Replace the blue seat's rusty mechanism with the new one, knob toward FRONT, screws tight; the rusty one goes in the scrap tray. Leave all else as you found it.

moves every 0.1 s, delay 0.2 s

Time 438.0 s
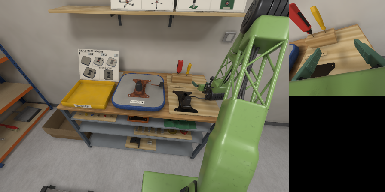C545 R615661452502535593600504497104e603526369

hold
R498499500500498499500
R495498501500496498500
R488495502500491496500
R480493502499484494500
R475490502499479491500
R471489502500476489500
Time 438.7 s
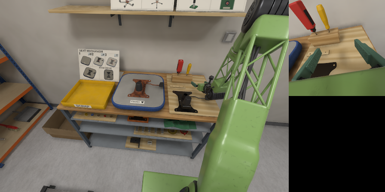C545 R611659452494536593600499507104e603525368

R470488502501474487500
R471488501501473485500
R473488501502473484500
R476489501502473484500
R481490500503473482500
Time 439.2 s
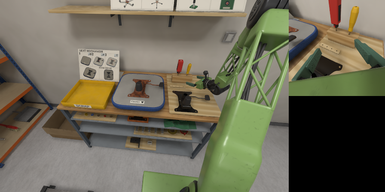C545 R596653453462541583583476550104e603520363

R485490500504473481500
R489490500504474480500
R492490500504474480500
R496490500505474479500
R500492501505475478464
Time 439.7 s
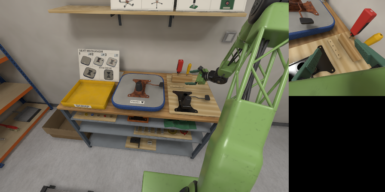C545 R587648453442554562536449578104e599516360

R503492501505476477500
R506492501505476477500
R511492501505476477500
R515492501505477477500
R518491501504478476500
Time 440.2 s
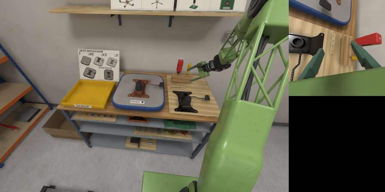C545 R588644454444571542480439577083e594512357

R522491502504478476500
R525491503504478476500
R529491503503478476500
R530491503502478476500
R531490504502479476500
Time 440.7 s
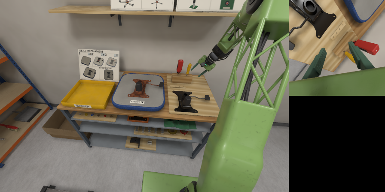C545 R601638455467590528423457547068e589508354

R529490503501480477500
R526491503501482480500
R520493503500486485500
R513495502500491490500
R506498501500496494500
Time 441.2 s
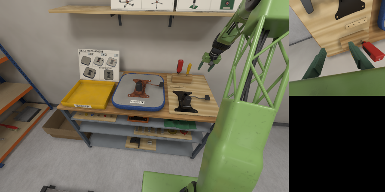C545 R615634457494597524402490515068e586506352

hold
R500500500500500500500
hold
hold
B500504500
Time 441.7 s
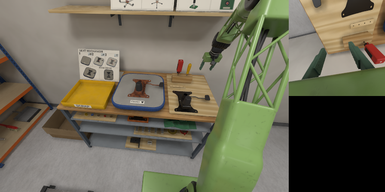C545 R619632457501597524400500506068e585505352

B500513499
B500525498
R499500500 B500537497
B500547495
B499554495
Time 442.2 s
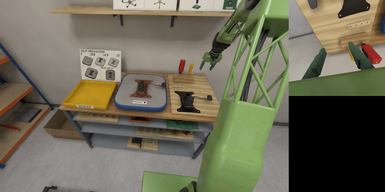C545 R619632457501597524400500506068e585505352

R500500500 B499558495
B500559495
B499557495
B498553495
B499545495
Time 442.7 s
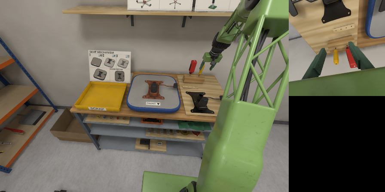C545 R619632457501597524400500506068e589505352

B499535496
B499524498
B500512499
hold
hold
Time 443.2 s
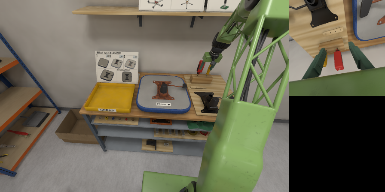C544 R619632457501597524400500506068e587505352

hold
hold
hold
R502503505
R504507511
R507514522499500500500
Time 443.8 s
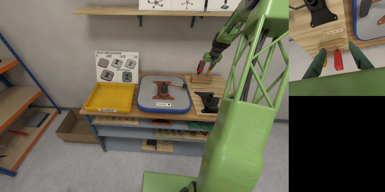C545 R619632457501597524400500506068e586505352

R510519531498499500500
R512526539498499499500
R513527542498499499500
R511524541
R509521538
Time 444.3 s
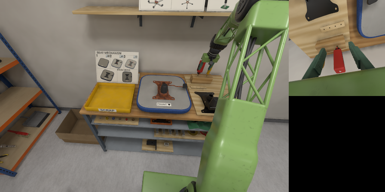C545 R623641470501598522400500505068e589517365

R505515533
R502512528500500500500
R501510522
R501507515
R500503508
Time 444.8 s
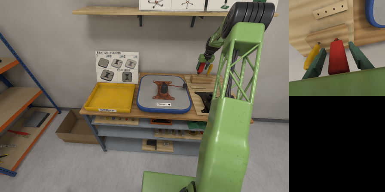C545 R627651490501598520400500505068e593534381

hold
hold
R500500500500500500460
R500500500500500500460
R500500500500500500460
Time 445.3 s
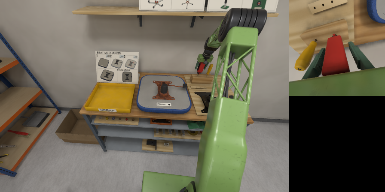C545 R627653494501598520400501505068e593538384

R500500500500500500460
R500500500500500500460
R500500499500500500490
R500500499500500500490
R500500500500500500490
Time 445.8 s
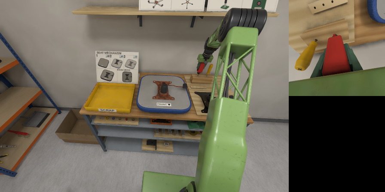C545 R627653494502598520400501505042e593538384

hold
hold
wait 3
R500494500
R500487499
R499476499
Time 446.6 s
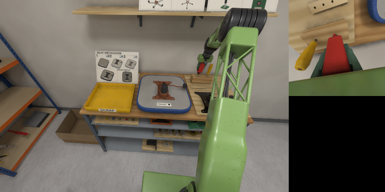C545 R627653494502598520400501505042e593538384

R499467499
R499466500
R500471500
R500479500
R499484499
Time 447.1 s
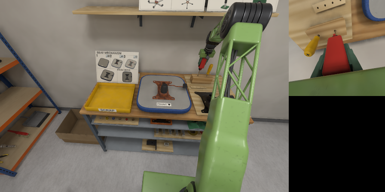C545 R627640494503598520400502505042e592533380

R494488498
R487491497
R473494492
R460497488
R452498485
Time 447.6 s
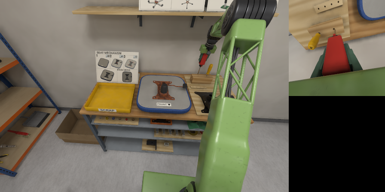C545 R625632493502598520400501505042e590529377

R449500484
R448499484499500501500
R447499485
R447499485
R447499484
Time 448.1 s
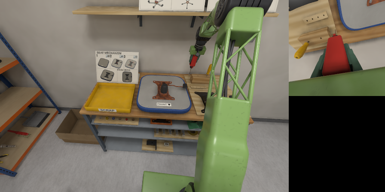C545 R599632485502598520400501505042e576519371

R448499484
R449499485
R453499486
R459500487
R474505492499499501500
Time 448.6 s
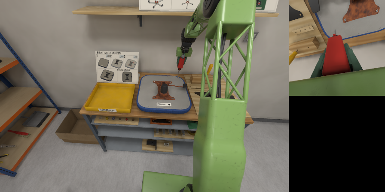C545 R573632478502598520400501505042e560511365

R488507496
R497505499
hold
R500499500
hold
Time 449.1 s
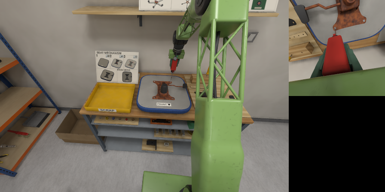C545 R558635473501598519400500504042e554510364

hold
R500503499
R500507499500501500500
R501509500
R500508500
R500507500
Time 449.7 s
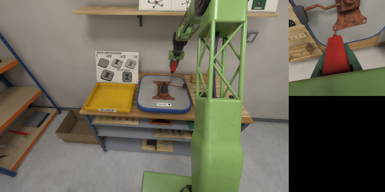C545 R558637473501598519400500505042e554510364

R500507500
R500506500
R500506499
R500506499
R500507500
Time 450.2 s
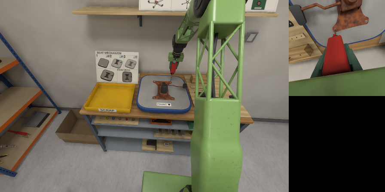C545 R558640473501598519400500505042e554512366

hold
hold
hold
hold
hold
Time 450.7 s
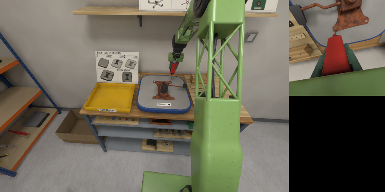C544 R558640473501598520400500505042e554512366

hold
hold
R500507499
hold
hold
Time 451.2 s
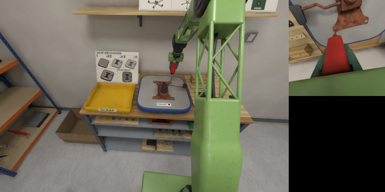C544 R558640473501598520400500505042e554512366

hold
R500508500
hold
R500508500
hold
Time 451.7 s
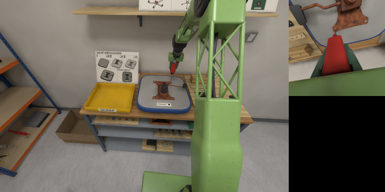C544 R558640473501598520400500505042e554512366

R500508500
hold
R500508500
R500508500
hold
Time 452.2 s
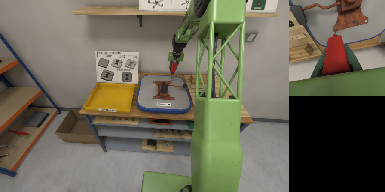C544 R558639473501598520400500505042e554512366

R500508499
hold
R500508500
hold
hold
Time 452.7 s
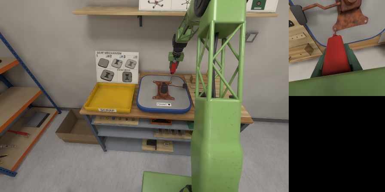C544 R558639473501598520400500505042e554511366

hold
hold
R500504500
R500499500
R500493500
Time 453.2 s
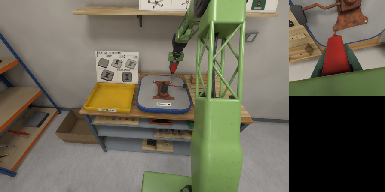C544 R558639473501598520400500505042e554511366

R499487500
R491485500
R480488501
R465492502
R455495503
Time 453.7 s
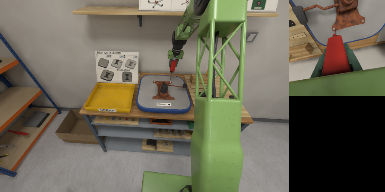C545 R555635473501598519400500505042e553510364

R449497503
R448497504
R452497504501500500500
R460499503
R475503501
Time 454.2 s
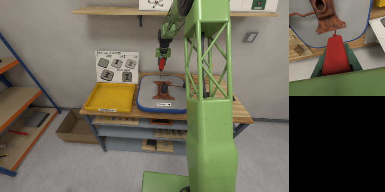C545 R530632475501598519400500505042e541510364

R488507500
R497506500
hold
hold
hold
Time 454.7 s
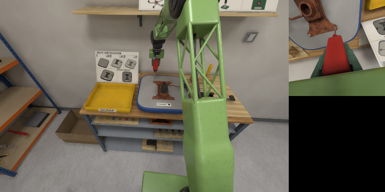C545 R521635475501598520400500505042e534512365

hold
R500503500
R500507500
R500509500
R500508500
R500507500
R500507500
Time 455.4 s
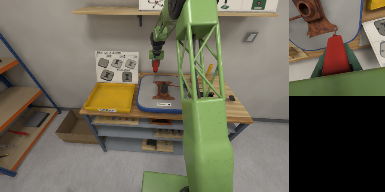C545 R521637475501598519400500505042e534513366

R500506500
R500505500
R500507500
R500508500
R500508500499499500500
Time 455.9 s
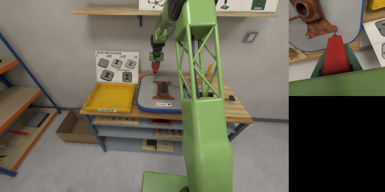C544 R521640475501598520400500505042e534514368

hold
hold
hold
hold
hold
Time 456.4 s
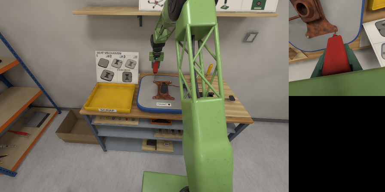C544 R521640475501598520400500505042e534514368

R500508500
hold
hold
hold
hold
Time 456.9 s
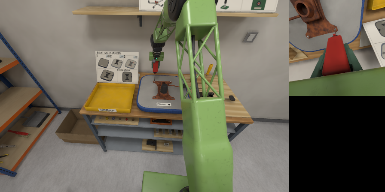C544 R521640475501598520400500505042e534514368

R500508500
hold
hold
hold
hold
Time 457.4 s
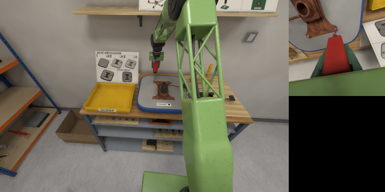C544 R521639475501598520400500505042e534514367

hold
R500509500
hold
R500509500
hold
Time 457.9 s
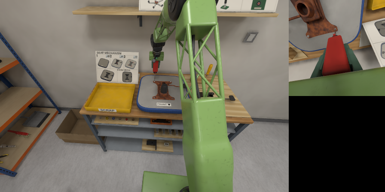C544 R521639475501598520400500505042e534514367

R500509501
hold
R500509500
hold
hold
